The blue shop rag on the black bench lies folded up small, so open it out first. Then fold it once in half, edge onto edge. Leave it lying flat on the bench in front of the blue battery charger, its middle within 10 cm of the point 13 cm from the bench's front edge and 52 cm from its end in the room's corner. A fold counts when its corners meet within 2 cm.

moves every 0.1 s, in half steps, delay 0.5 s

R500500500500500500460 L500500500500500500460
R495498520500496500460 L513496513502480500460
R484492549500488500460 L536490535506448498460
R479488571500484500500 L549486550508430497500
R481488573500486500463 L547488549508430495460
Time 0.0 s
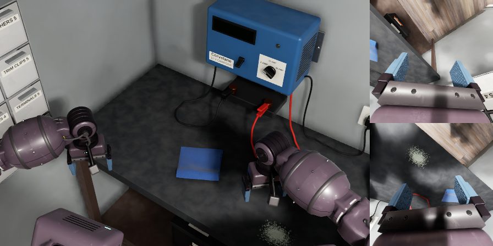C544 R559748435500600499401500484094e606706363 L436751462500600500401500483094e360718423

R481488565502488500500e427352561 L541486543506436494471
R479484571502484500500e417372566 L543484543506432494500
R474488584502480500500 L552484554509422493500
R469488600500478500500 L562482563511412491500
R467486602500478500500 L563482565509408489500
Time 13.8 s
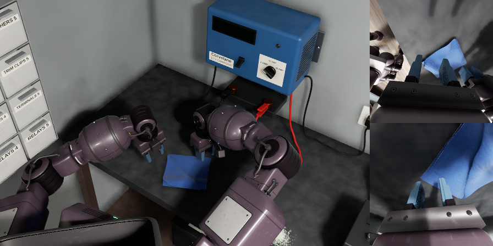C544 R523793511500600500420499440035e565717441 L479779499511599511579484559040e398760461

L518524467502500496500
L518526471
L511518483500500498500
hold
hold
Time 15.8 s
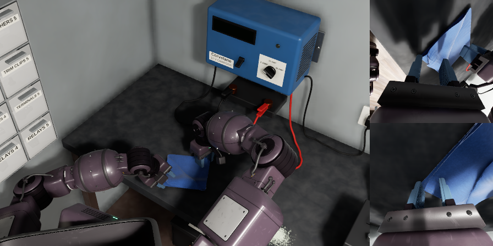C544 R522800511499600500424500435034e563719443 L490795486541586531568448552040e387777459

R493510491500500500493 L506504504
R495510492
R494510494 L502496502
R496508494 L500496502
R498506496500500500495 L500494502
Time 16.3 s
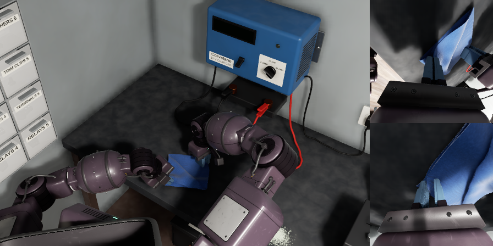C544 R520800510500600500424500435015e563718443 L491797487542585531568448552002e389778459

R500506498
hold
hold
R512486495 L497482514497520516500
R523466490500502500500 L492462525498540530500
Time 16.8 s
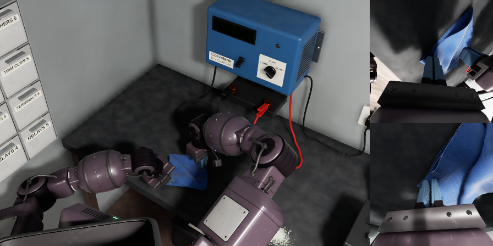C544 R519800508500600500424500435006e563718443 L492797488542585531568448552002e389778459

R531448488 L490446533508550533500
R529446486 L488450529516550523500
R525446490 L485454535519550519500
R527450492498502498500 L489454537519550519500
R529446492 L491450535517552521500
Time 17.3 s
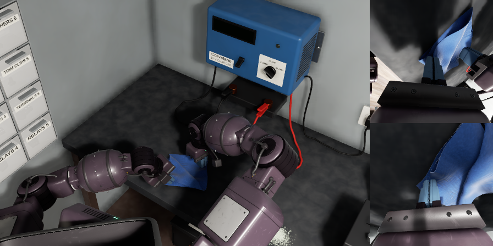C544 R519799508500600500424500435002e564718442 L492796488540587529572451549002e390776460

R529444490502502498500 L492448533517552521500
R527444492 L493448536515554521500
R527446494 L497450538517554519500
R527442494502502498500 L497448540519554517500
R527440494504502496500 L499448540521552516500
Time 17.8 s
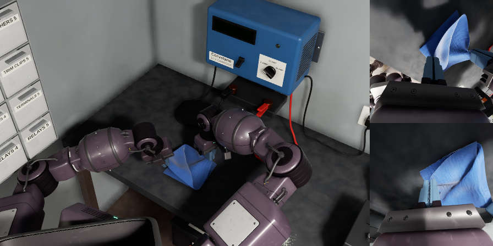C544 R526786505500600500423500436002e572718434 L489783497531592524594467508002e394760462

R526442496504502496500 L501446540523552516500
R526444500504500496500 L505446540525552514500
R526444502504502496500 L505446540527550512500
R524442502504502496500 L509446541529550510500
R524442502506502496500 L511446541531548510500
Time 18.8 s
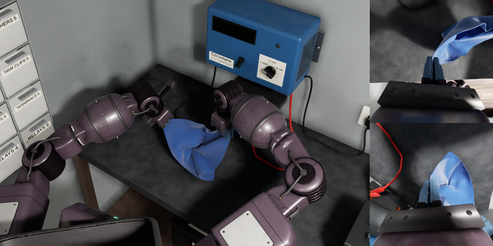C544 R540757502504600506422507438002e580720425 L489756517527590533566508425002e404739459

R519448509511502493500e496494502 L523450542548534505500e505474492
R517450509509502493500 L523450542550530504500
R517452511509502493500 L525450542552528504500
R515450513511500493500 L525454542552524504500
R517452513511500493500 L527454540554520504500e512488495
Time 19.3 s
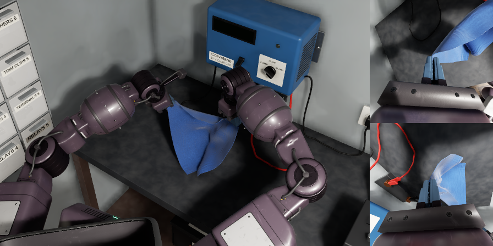C544 R545743504508599512422514439002e580718424 L493743527536579550532539414002e408732457

R515454511508502495500 L527456536552518504500e515480491
R510470507506500496500 L518470523534512502500e511484493
L507490511514504501500
L500502502
hold
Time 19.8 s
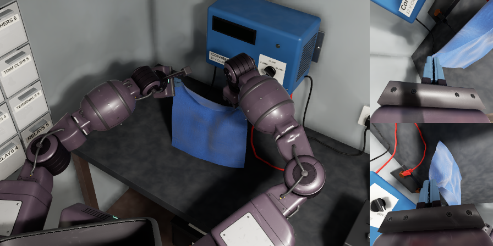C544 R550730506514597520422523441002e578715424 L499730538548555568509574433002e410729456

hold
L500498498
hold
hold
hold
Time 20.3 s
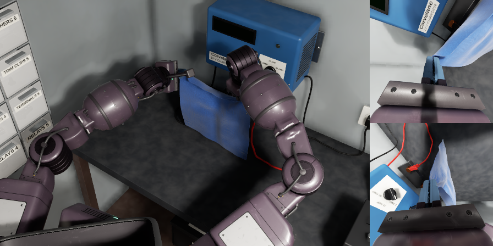C544 R552724508517596524423528443002e577713424 L503725543554539575503588453002e412726455

hold
hold
hold
hold
hold
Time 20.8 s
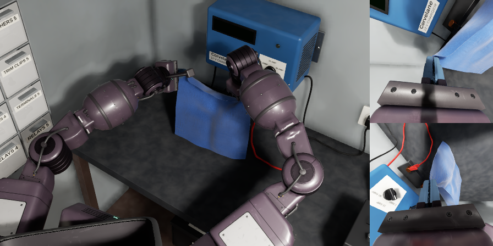C544 R552724508517596524423528443002e577713424 L502724543554539575503588452002e412726455

hold
hold
hold
hold
hold
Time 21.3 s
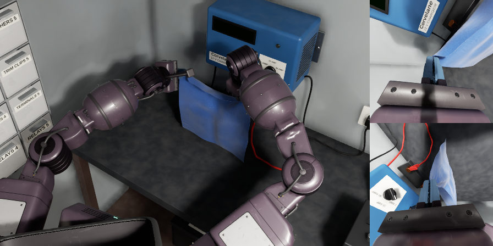C544 R552724508516596524423528443002e577713424 L502724543553539575503588452002e412726455

hold
hold
hold
hold
hold
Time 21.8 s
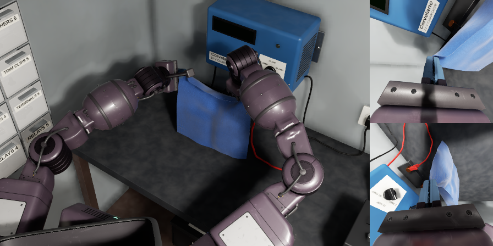C544 R552724508516596524423528443002e577713424 L502724543553539575503588452002e412726455

hold
hold
hold
hold
hold
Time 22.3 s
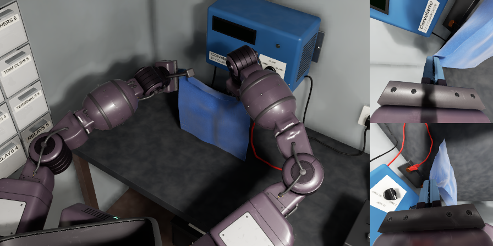C544 R552724508516596524423528443002e577713424 L502724543553539575503588452002e412726455

hold
hold
hold
hold
hold
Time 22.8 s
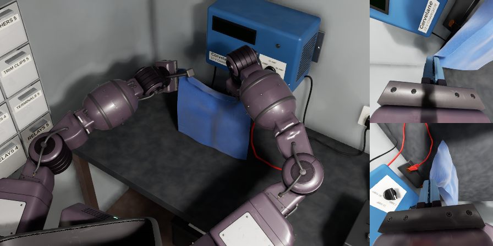C544 R552724508516596524423528443002e577713424 L502724543553539575503588452002e412726455

hold
hold
hold
hold
hold
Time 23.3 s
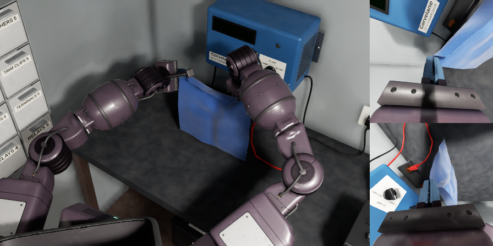C544 R552724508516596524423528443002e577713424 L502724543553539575503588452002e412726455

hold
hold
hold
hold
hold
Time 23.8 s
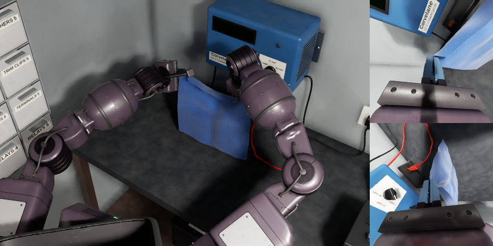C544 R552724508516596524423528443002e577713424 L502724543553539575503588452002e412726455

hold
hold
hold
hold
R498504500500500498500 L500506500502502502500
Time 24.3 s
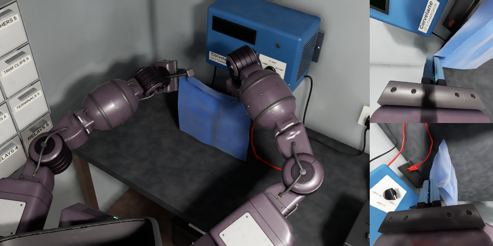C544 R552724508516596524423528443002e577713424 L502724543553539575503588452002e412726455

R496530496498490496500 L496530496505506510500
R493560491494478494500 L493558489507510519500
R489576483492472495500 L487572483504512528500
R483570479492472497500 L484568477498512534500
R480552470492476497500 L480552470487512537500
R478540468490480499500 L480538468481512535500
R478532470490482501500 L480530468477512534500
R480528472490484501500 L480528470476512532500
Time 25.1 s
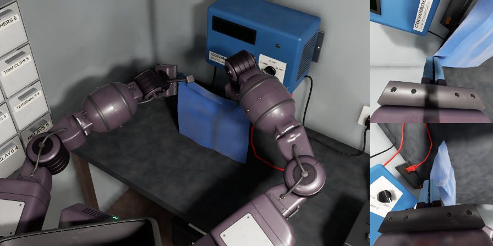C544 R551729507517596524428529437002e579716424 L502730542554540574496589455002e409728456

R478522470492486501500 L480522468474512532500
R478520466492486501500 L480518468474510530500
R476522466492486503500 L478520466474512530500
R475526464490484503500 L476524466474512530500
R473530462490484503500 L473530462474514528500
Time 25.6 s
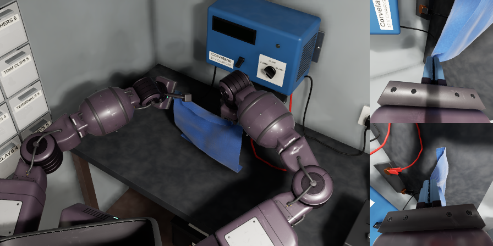C544 R546742500514597520442525422002e584723421 L497743535546562564466579449002e405728457

R471532458490482503500 L471532458474516528500
R469536454492482503500 L467536456474518528500
R465542451492480503500 L465540453474518526500
R464548447490478503500 L464546449474520526500
R462552445488476505500 L460552445474522524500
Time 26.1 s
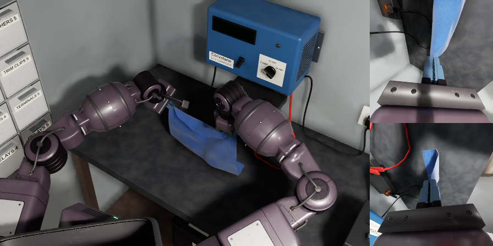C544 R541748492510598515452518414002e587727420 L491748527532584544442554439002e409726455

R458560441487474507500 L456560441476526522500
R456568437485474511500 L454566439476528520500
R457574435481472513500 L452572438476528520500
R458576437477472516500 L454578439474528520500
R460576441477472518500 L456578441473528518500
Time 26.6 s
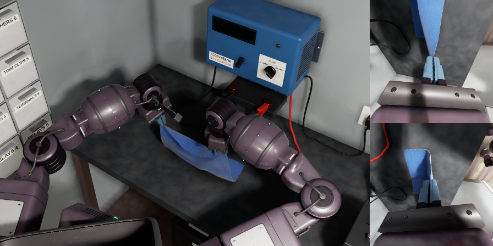C544 R532758481506600508467510406002e590732418 L483758516515597520423524440002e407728456

R462576445476474520500 L460578445471528516500
R466574447476474524500 L463574451473526514500
R467572452476476524500e498494500 L465574453475524512500
R471566458478480524500 L469566458475520512500
R475558464480482521500 L473558464477518510500
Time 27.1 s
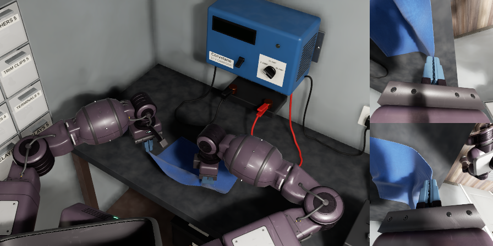C544 R522775465496600495490494401002e592738416 L472774501499600498409498458002e397735460

R485536479489490513500 L485536479
R495516492496496506500 L495516492494504502500
hold
hold
hold
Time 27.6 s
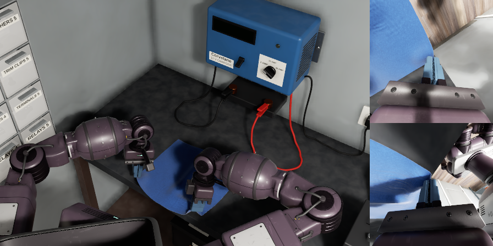C544 R513793452480594472514475404002e592738416 L463793488484596478404480481002e391746461

hold
hold
L500498500
hold
hold
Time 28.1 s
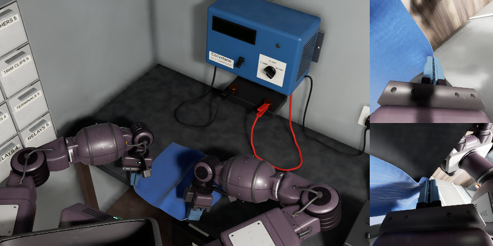C544 R511798450476591467520471406002e591737417 L461797485481594472404476487002e391749462

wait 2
R495482492490518495500 L495482492499482512500e508462497
R489462483483538491500 L491462483496460522500e513428493
R487450479477550486500 L489446479500448528500e513416489
R489452479477552484500 L489452479504448526500e505440488
R491458487477552480500 L491458485506448525500e501456490
R493460489479552480500 L495460490508448525500
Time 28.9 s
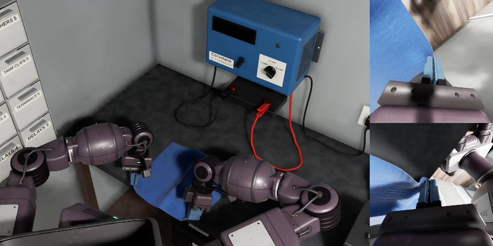C544 R511798450476591467520471406002e591737417 L461797485481594472404476487002e391749462

R496466494481552479500 L499464492512448523500
R500468498484552477500 L502468498515448521500
R502472502486550475500 L502472502519446517500
R504474504490550475500 L504474504521446516500
R507478509492552475500 L508478507521448514500
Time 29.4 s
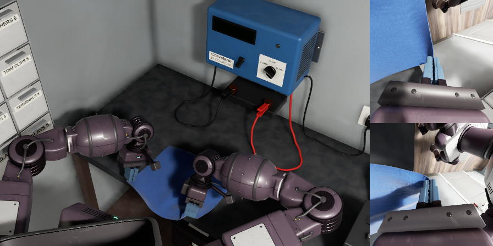C544 R508787446472588462479456413002e593738416 L458787481475590465423459451002e392733459

R511482511492552473500 L511482511521448514500e507468488
R513486515494552473500 L513486517523446510500e507466488
R513488517496552474500 L513488519525446508500e503472490
R515490519500554474500 L515490521526446506500e500486494
R518492523502552474500 L517492521522448506500
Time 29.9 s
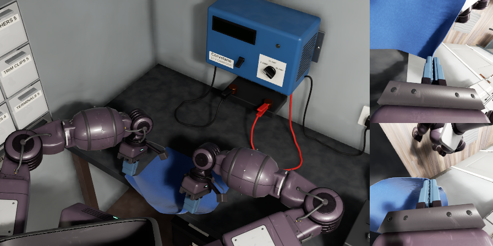C544 R508779445473589462436454438002e593738415 L458779481476591466461459418002e393725457

R520496526504552476500 L520496526520448505500
R520498528506552476500 L520498528518446505500
R522500528508554476500 L522500530516446505500
R522498526508550478500 L520500528514450505500
R515500517505534486500 L515498517510468503500
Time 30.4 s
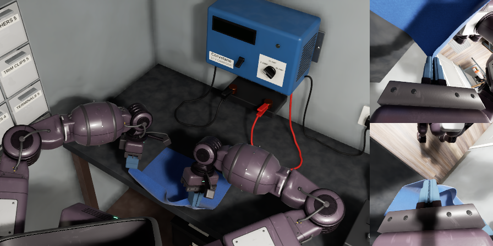C544 R511776449478593470407471476002e593739415 L461775485482595475506476403002e394719455

R505500508 L506498506504486500500
hold
L498502500500500500500
hold
hold
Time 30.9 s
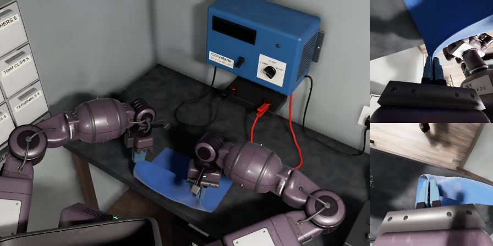C544 R517775455487598482402490519002e593739414 L466775491488598482550490414002e399718454

hold
hold
hold
hold
hold
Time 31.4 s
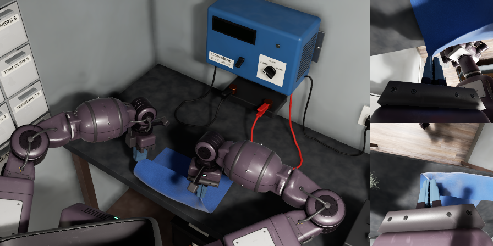C544 R517775457488598484403493525002e593739415 L467775492489598483555492417002e399717454

hold
R513506519502498498500 L513504517502502496500
R525512540506496496500 L525508536504504494500
R536516555508494495500 L537514549507504492500
R538518559508494495500 L538516553511504491500
R536518557510492495500 L536516553513506489500
R536524557510490495500 L534520551515510487500
R534530551510486497500 L533530546521514487500
R529536542508482497500 L527538540527516488500
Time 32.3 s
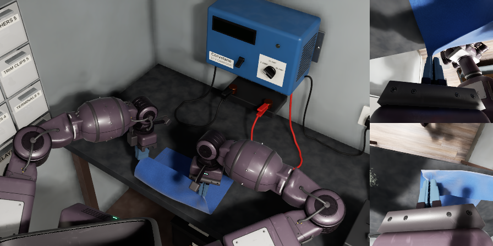C544 R520776460490598485403493524002e593738415 L469775495490598485554492416002e402719454

R524540534506480496500 L523540536531518490500
R522540532506478496500 L522538532533520492500
R524540532506478498500 L520540532533520492500
R524540532506478498500 L518542531533518492500
R522540532506480496500 L518542531532518494500e500506502
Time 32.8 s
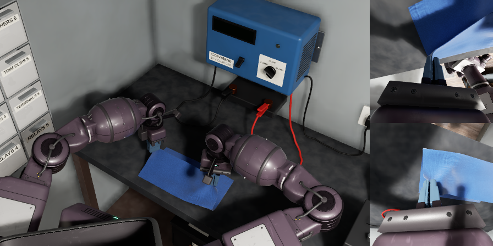C544 R529782474494600492401495515002e592737416 L478780508499600496547497412002e412727455

R522538530506480496500 L520540532532518496500
R520534528504480496500 L520536530530516496500
R518530523504482498500 L516532523524512496500
R509522517 L507520515516508497500
hold
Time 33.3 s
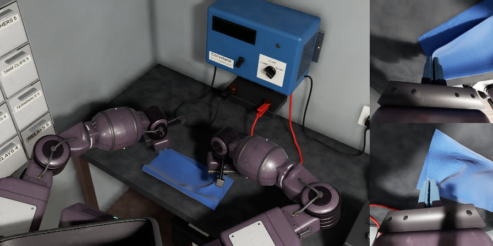C544 R535792482497600496400497496002e591736417 L484790516508597523532519407002e410730456

R500500500 L500502502
R500500500500500498500
hold
L498502500
hold
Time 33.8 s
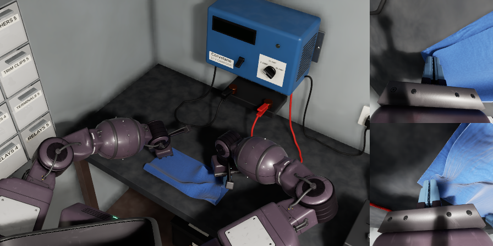C544 R539800488499600500402499482002e589733420 L488798522515589542522539410002e412732456

hold
hold
Le490516505
Le487528509
R500500498 L498502502
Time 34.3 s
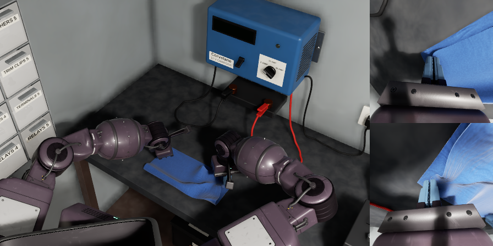C544 R539800488500600500402500482002e588732420 L488798523516589543521540411002e412732456

R503494492 L502496504
R505494486 L506496504e506512502
R505500484 L510502507e508520503
R503506486500500500510 L508504505500500500510e508518503
R503504492 L504494504e504506502
R502498498500500500522 L502490500500500500522
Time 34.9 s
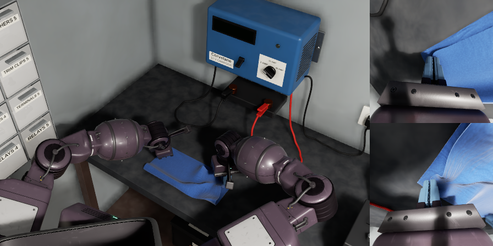C544 R539800488500600500402500482002e588732420 L488798523515589543521540411002e410735457

hold
hold
hold
R504502500 L498500506
R516502503500500498500 L491500515502500500500
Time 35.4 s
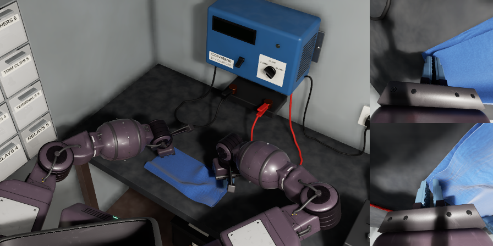C544 R540799485500600500402500482018e591736417 L490797524515589543521539411011e411738458

R528500506500500494500 L486500525506500498500
R537498509503500492500 L481498535508500497500
R541498509503500490500e507508488 L479498541510500497500
R549498510503500488500e507508488 L477498546510500497500
R545486509501500490536 L481488541510500497536
R532462506500500494500 L486470529
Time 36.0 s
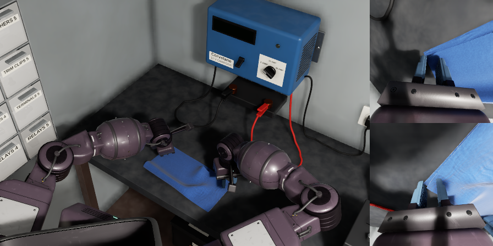C544 R542799485500600500402500482024e592737417 L489797525515589543521540411024e411738458

R520436507498500496500 L491448517500500500500
R515416509496500496500 L491428509
R513408513492500495500 L489416507496500502500
R511406519488500495500 L489414507494500502500
R509408521484500493500 L490414505492500503500
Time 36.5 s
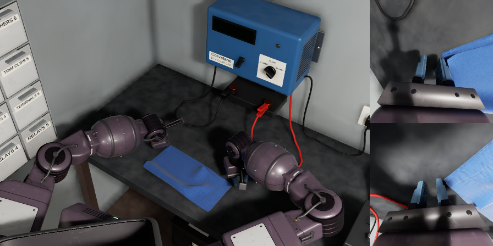C544 R552798487509600502402509482024e593740414 L484796535518585550523546414024e409740458

R506414523485502491500 L490418503492500503500
R505432516488502493500 L490434501494500502500
R501464510 L496464500
hold
hold
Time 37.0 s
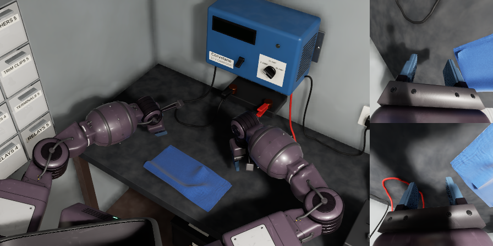C544 R557778490512599497402511481060e592737416 L482778538517586549522545413060e410734457

hold
hold
hold
L503520490497486488460
L508538478496472474460
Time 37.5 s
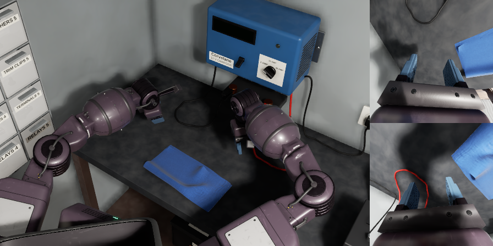C544 R557765494516598489403513481060e586728421 L480765538516588545522541412060e412729455

L510550469496462466460
L510548467496462466500
L512550467494464466500
L510548469493464463460
L510550469491464463465
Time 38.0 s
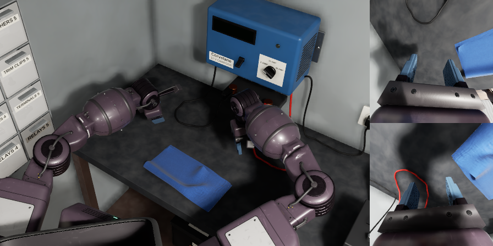C544 R557765494516598489403513481060e587728421 L480766538517588545525540412060e411729455

L512550471491464463500e476506504
L520558479490468467500
L525564494492474473500
L528562506495486484500
L525548516499494492500
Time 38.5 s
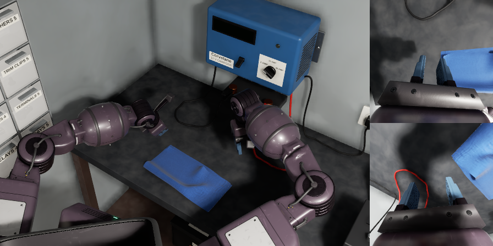C544 R557765494516598489403513481060e587728421 L483779530528583549562523425020e399730458

L521530518
L515516519
L513512517
R500502500498500500500 L511510515
L507510511
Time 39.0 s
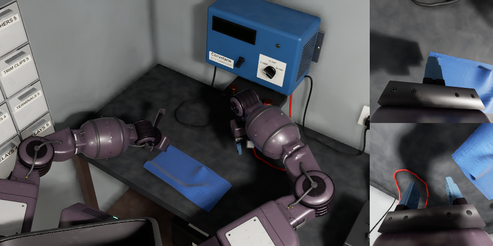C544 R557765494516598489403513481060e587728421 L488793526536578551581500441000e398736459

R500500500 L502504506
L498482504
L496454506498502502540
L483420513499506508540
L469402518499514514540
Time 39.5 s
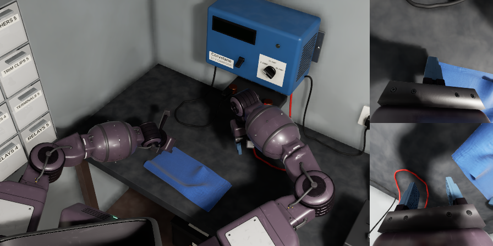C544 R557765494516598489403513481060e587728421 L492798530537578551581500441000e405742460

L450404524497520520540
L442416532494526524540
L439422534494528526540
L446428528494526524533
L467454516497516514500
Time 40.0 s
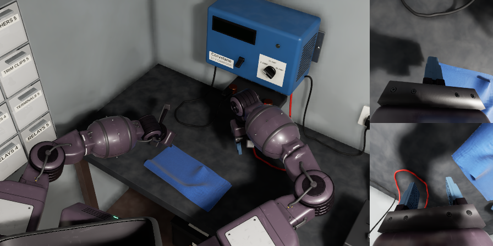C544 R557765494516598488403513481060e587728421 L491790532536579550580501440000e404739459

L488482505498508506500
hold
hold
hold
hold
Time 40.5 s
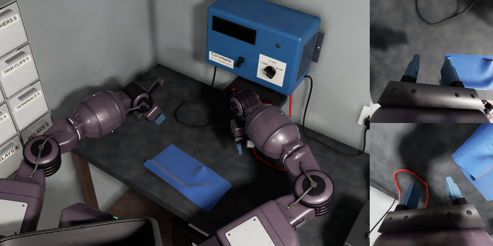C544 R557765494516598488403513481060e587728421 L478768540529587540565513425056e405732458

R481514511502488502460 L513516493501508490471
R459528519504476504460 L525530486501518480500
R440536526504468506460e480482527 L532538480502526474500
R438536528505466508500 L532534478502526474500
R438540530505466508460 L536536475502526472500
